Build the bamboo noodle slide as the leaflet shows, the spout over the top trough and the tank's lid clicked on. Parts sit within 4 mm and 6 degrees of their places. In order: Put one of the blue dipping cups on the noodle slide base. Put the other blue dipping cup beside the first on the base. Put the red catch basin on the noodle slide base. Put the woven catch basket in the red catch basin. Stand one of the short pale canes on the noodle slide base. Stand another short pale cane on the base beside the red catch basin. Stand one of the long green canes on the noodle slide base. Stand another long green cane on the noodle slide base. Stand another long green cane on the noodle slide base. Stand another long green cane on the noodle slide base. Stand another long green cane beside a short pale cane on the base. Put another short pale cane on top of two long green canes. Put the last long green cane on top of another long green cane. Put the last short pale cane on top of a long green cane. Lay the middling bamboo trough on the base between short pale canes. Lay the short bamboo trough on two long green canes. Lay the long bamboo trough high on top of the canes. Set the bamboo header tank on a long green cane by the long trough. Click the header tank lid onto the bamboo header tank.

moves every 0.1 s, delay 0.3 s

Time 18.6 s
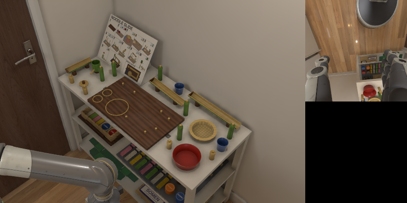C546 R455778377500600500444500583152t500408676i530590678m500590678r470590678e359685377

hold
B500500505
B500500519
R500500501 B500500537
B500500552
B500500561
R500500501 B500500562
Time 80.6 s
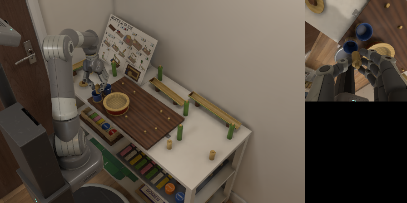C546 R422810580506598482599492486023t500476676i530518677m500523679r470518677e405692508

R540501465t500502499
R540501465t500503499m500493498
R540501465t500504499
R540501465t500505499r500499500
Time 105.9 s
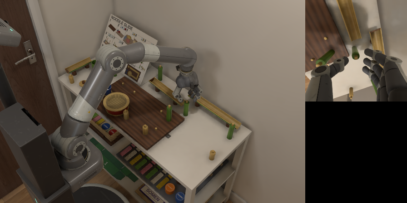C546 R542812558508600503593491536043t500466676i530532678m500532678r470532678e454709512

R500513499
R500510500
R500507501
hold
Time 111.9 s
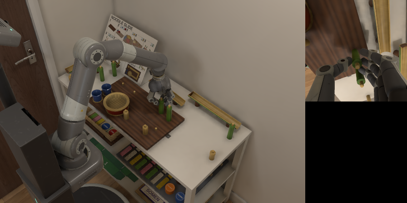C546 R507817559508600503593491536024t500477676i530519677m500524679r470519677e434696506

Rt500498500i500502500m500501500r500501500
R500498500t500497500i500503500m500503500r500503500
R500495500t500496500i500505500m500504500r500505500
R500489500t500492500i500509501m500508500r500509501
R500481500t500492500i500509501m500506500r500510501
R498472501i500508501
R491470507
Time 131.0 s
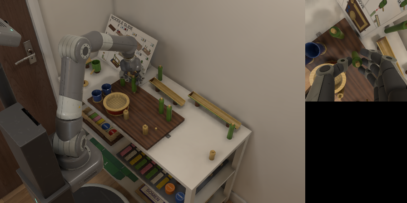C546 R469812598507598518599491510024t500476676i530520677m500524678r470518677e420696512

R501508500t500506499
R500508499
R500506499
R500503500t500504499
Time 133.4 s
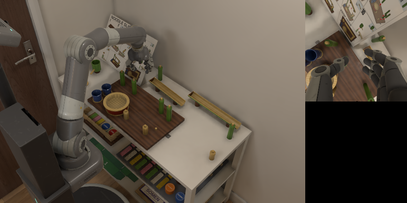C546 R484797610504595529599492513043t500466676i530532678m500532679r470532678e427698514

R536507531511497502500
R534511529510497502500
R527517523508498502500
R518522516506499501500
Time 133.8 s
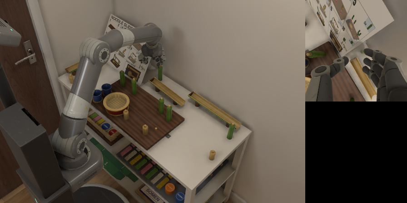C546 R498797622500591541598493517043t500466676i530532678m500532679r470532678e437705519

R509521509504499500500
R504516503
R501509500
R499503500
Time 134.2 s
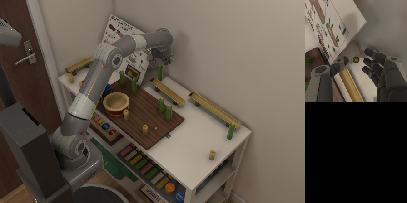C546 R508806632496587549598493520043t500466676i530532678m500532679r470532678e450717525

hold
hold
R500507499
R500515499
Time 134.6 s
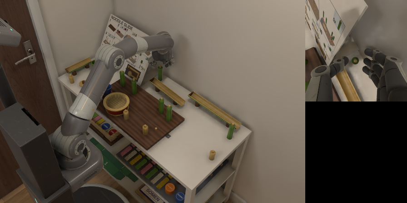C546 R509808632496586550598493520043t500466676i530532678m500532679r470532678e450718525

R500522499
R500524500
R500520500
R500515500
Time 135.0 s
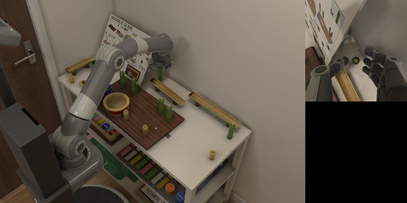C546 R509812632496586550598493520043t500466676i530532678m500532679r470532678e451719526

R500511500
R500508500
R500504500
hold
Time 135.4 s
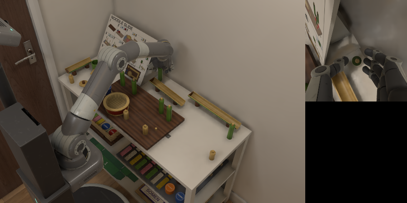C546 R509821632496586550598493520043t500466676i530532678m500532679r470532678e453722527

R500500499
hold
Rt500504500i500496500m500495500r500496500
Rt500511500i500489500m500488500r500489500
Rt500506499i500497500m500496499r500497500
Rt500503500i500498500m500497500r500498500
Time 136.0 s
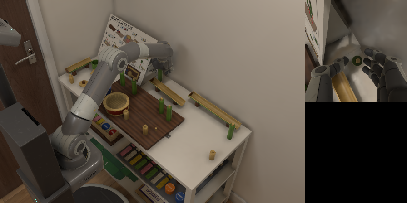C546 R509822631496586550598493520043t500466676i530532678m500532679r470532678e453722527

Rt500502500i500499500m500498500r500499500
Rt500510497i500493498m500493498r500493498
Rt500503500i500496500m500496500r500497500
Rt500503499i500498499m500497499
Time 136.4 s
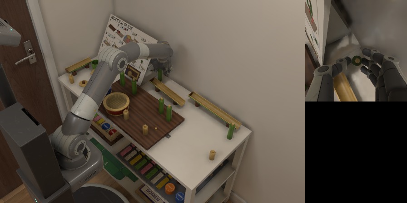C546 R509822631496586550598493520030t500473676i530526678m500525678r470526678e453722527

Rt500508497i500497499m500493498r500497499
Rt500515494i500494497m500490496r500493497
R500499500t500513495i500495498r500494498
R500495500t500511496i500496499m500488496r500496499
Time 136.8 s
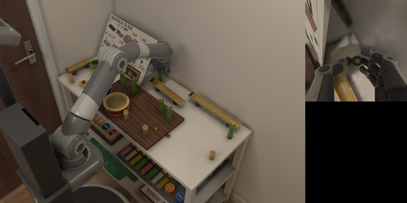C546 R509822631496586550598493520025t500475675i530522678m500524679r470523678e453722527

R500490500t500508497m500486496
R500484500t500507498i500499501
R500480500
R500481500t500506499
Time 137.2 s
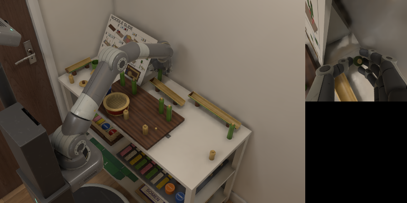C546 R509822632496586550598493520022t500480674i530517675m500525678r470517676e453722527

R500485500m500487497r500501501
R500491500i500501500m500488497
Rt500506499m500490498
Rt500505499i500502501m500491498r500501501
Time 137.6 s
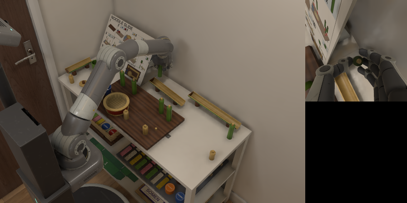C546 R508813632496586550598493520022t500479675i530516676m500524678r470516676e451719526

Rt500503499i500502501r500502501
R500498500t500501500i500503501m500492498r500502501
R500488500m500493498r500502501
R500476500t500501500i500502501m500494498
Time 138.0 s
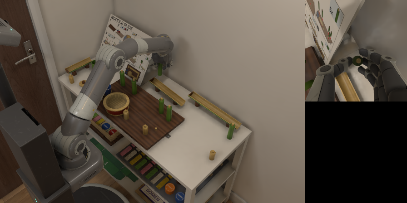C546 R509812632496586550598493520023t500478675i530517677m500524679r470518677e451719526

R500465499t500501499i500502500r500502500
R500461497i500502500m500495498
R499464489t500501499
R498471478t500503499i500500501m500495498
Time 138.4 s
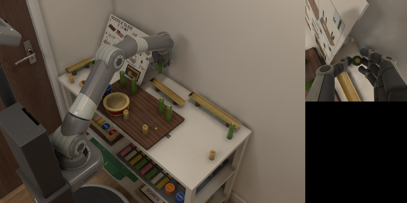C546 R509807632496586550598493520024t500477676i530519677m500524679r470519678e450717525

R498478464t500507498i500498499m500494498r500498499
R497483454t500509497i500497499m500493498r500497499
R497488449
R496492447t500507498
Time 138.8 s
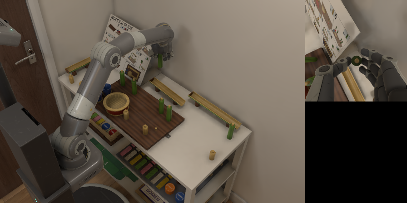C546 R508792627497586550598492520024t500475676i530521678m500522678r470521678e447710519

R496496447
R496498446t500505498
R497498446r500501500
R497498446t500504499
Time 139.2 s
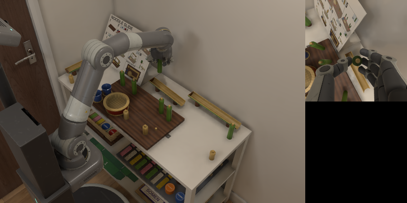C546 R506786605497586551598492520023t500477675i530519677m500523679r470518677e441697504

R496498447
R496499447
R497499446
R497499446
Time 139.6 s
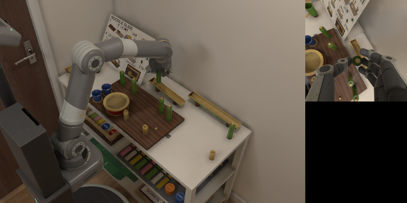C546 R504785582497586551598492519023t500477675i530519677m500523679r470519677e434689489

R497499446
R497501447
R497505447
R497509449
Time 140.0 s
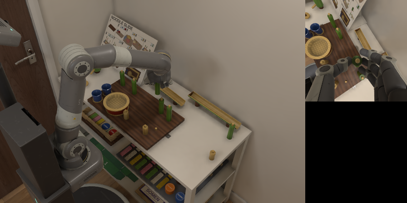C546 R502784558497586551598492520023t500477676i530519677m500523679r470519677e426684477

R498516457
R499523468
R500532482
R500538493
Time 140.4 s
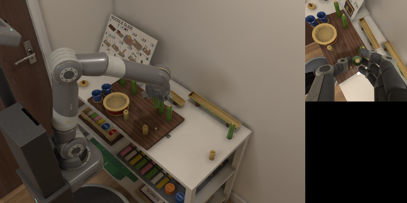C546 R500786535497586551598492520023t500477676i530519677m500523679r470519677e419682469

R500539498
R500536499
R500527499
R500517500
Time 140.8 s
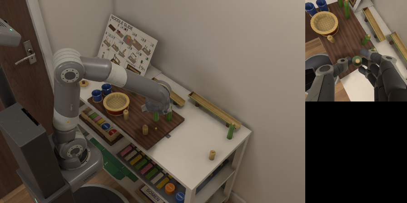C546 R499801526496586550598493520023t500477676i530519677m500523679r470519677e426684471

R500508500
hold
hold
hold
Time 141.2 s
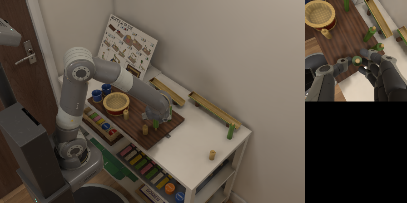C546 R499811526496586550598493520023t500477676i530519677m500523679r470519677e431685474

hold
R500501500
R501503500
R501506500
R501507500
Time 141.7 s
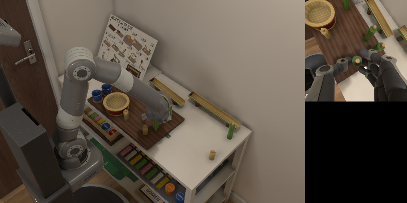C546 R499812526496586550598493520023t500477676i530519677m500523679r470519677e431685474

R500507500
R500507500
R500507500
R500506500
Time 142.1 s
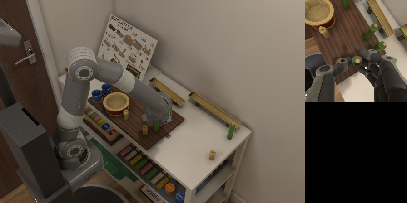C546 R500814526496586550598493520023t500477676i530519677m500523679r470519677e433686475

hold
hold
hold
Rt500502499m500496499
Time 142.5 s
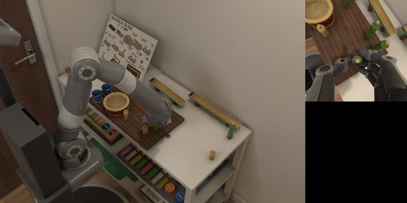C546 R500817526496586550598493520023t500477676i530519677m500523679r470519677e435686476

Rt500501500m500499500
R500499500t500498500i500502500m500502500r500502500
R500497500t500497500i500503500m500503500r500503500
R500492500t500496500i500505500m500504500r500505500
R500486500t500492500i500509501m500507500r500509501
R500477500t500492500i500510501m500506499r500509501
R501470499r500507501
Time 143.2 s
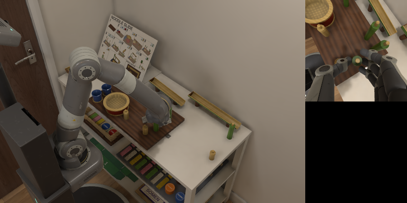C546 R500816526496586550598493520028t500475676i530520677m500526679r470521677e434686476

R508471495498501500500i500505501r500504501
R517478490496502500500
R528488484494503499500r500502500
R536495479493504498500
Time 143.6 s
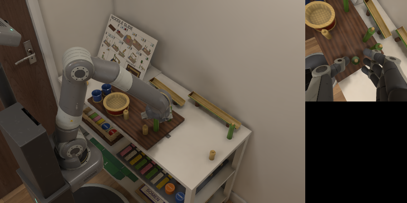C546 R500807526497586550598492520041t500467676i530529678m500532678r470529678e428684473

R540502477491504498500
R543507476490505498500
R544511476491505498500
R543512476491505498500e528513517
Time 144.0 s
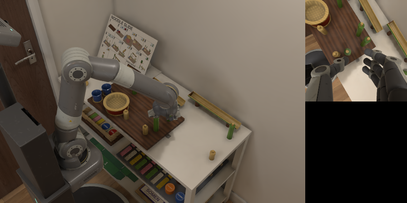C546 R511801519500590543598492516043t500466676i530532678m500532678r470532678e430685473

R543512475490505498500
R542512476490505498500
R543513475490505498500
R543513476490505498500
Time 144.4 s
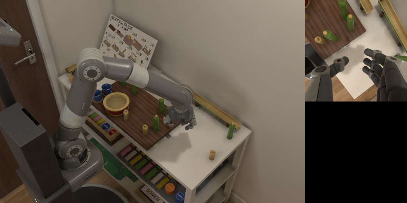C546 R530805507504595530599493510043t500466676i530532678m500532678r470532678e442689479

R543514477491504498500
R541515477491504498500
R537515479492504499500
R530515484493504499500
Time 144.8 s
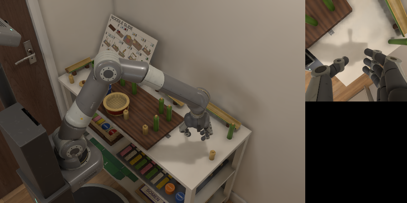C546 R549810496507599515600493504043t500466676i530532678m500532678r470532678e456697485

R520514489495502499500
R512512493497501499500
R505507497
hold
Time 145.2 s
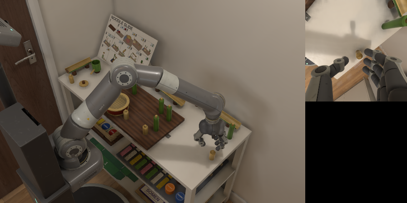C546 R566818486508600501600492498043t500466676i530532678m500532678r470532678e470710490

hold
hold
hold
hold
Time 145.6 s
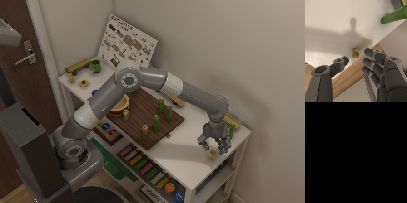C546 R568820484508600500600492498043t500466676i530532678m500532678r470532678e472711490

R500507500
R500515500
R500521500
R500521500
R500518500
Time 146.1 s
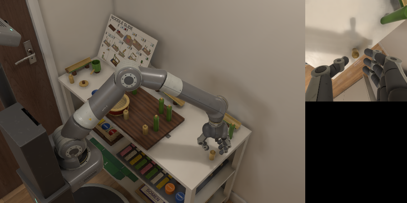C546 R568821484509600500600491498043t500466676i530532678m500532678r470532678e472712490

R500514501
R499511501
R500508500
R500504499
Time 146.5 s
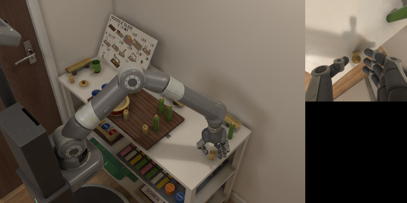C546 R568831484508600500600492498043t500466676i530532678m500532678r470532678e475715491

R500501500
hold
R500500500
hold
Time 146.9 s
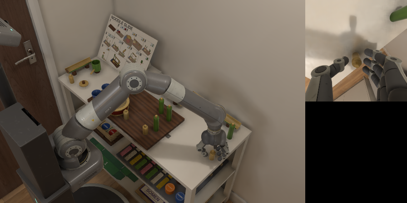C546 R568834484508600500600492498043t500466676i530532678m500532678r470532678e476716491

hold
hold
R499500500
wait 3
Rt500508500i500491500m500492500r500492500
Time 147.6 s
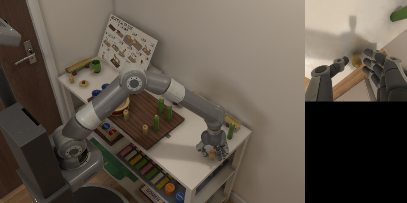C546 R567834484508600500600492498043t500466676i530532678m500532678r470532678e476716491

Rt500502500i500499500m500499500r500499500
Rt500509498i500495499m500496499r500495499
Rt500505500i500494500m500495500r500495500
Ri500495500m500496500r500496500
Rt500503501i500495500m500496501r500496501
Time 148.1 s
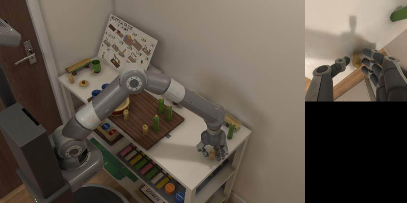C546 R567834484508600500600492498035t500470676i530528678m500529678r470529678e476716491

Rt500503500i500497500m500496500r500496500
Ri500498500m500499500r500499500
Rt500508498i500496499m500496499r500496499
Rt500513496i500494498m500494498r500495498
R500497500t500511496
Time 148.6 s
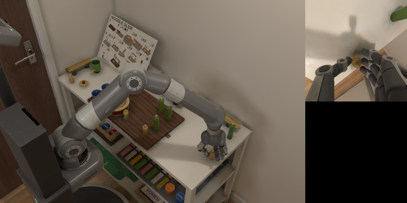C546 R567834484508600500600492498025t500475676i530521678m500524678r470523678e476716491

R500492500t500509497i500496499m500491498r500496499
R500486500t500505498i500499500m500492498r500499500
R500482500t500503499
R500481500t500501500i500501501m500493498r500501501
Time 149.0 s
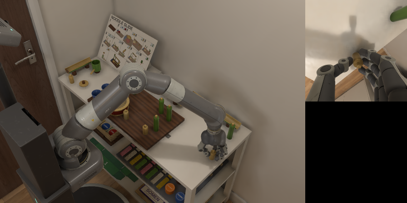C546 R567832484509600500600491498023t500480675i530516676m500526679r470518676e475715491

R500483500t500501500i500502501r500502501
R500488500t500501500
Rt500501500m500494499
R500499500t500501500i500502500m500495499r500502500
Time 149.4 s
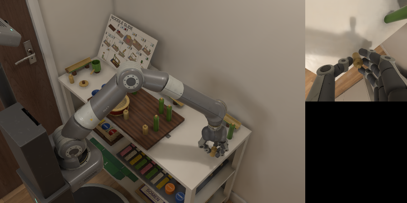C546 R567825484509600500600491498024t500479675i530516677m500526679r470518677e473712490

Rt500501500
Rm500496499
R496497504t500501500
R490493512
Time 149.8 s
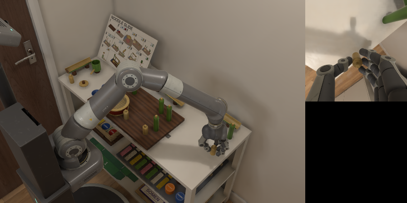C546 R567824484508600500600492498024t500478676i530518677m500525679r470520677e472712490

R482489521t500501499
R476486528m500496499
R472483533e473484513
R469482535t500503499i500499500m500495499e471484513
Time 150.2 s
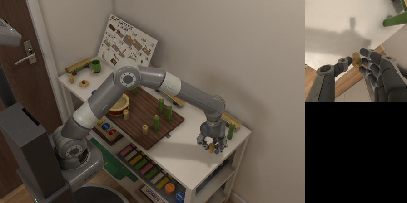C546 R564821488509600500600491498025t500477676i530518677m500525679r470521677e470710491

R468482537t500505499r500499500
R469481537i500498500m500494498
R469481537i500499500
R469482537m500495499
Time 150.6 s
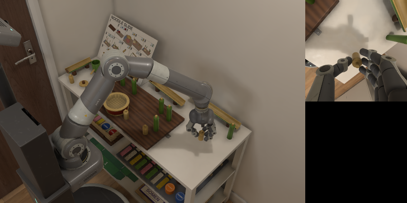C546 R552814503509600500600491498024t500477676i530518677m500524679r470521677e459703496

R469482536t500503499m500496499
R469481536t500502499i500501500
R469481537r500501501
R469482537t500501500m500496499
